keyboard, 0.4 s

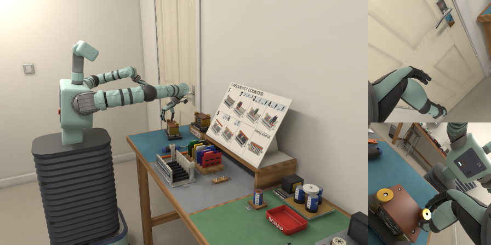R -112 563 1659, -1 100 1, -95 0 -30, 30, tips 13 18 105, 18 60 106, 3 60 105. L -316 511 2158, 0 100 0, -91 0 -41, 66, tips 13 0 104, 18 -78 105, 3 -79 106. Base. Camera 658, -1 33 94, 100 2 0

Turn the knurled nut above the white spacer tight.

R> r1 s1 q49
